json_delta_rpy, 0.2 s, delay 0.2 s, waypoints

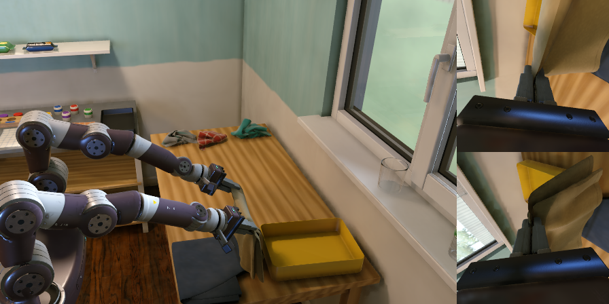R 639 -6 265, 81 24 -53, -54 0 -84, 7. L 646 209 268, 84 5 -53, -54 0 -84, 8. Base. Camera 334 -935 1074, 21 85 -49, 97 -24 1

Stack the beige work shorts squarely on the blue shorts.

{"right": {"position": {"x": -12.1, "y": -7.3, "z": -15.0}, "rotation": {"roll": 0.0, "pitch": -0.1, "yaw": 0.0}, "grip": 0.06}, "left": {"position": {"x": -15.8, "y": -1.3, "z": -15.0}, "rotation": {"roll": -0.1, "pitch": -1.1, "yaw": -0.2}, "grip": 0.06}, "base": {"forward": -0.1, "left": -0.5, "turn_left": 0.0}}
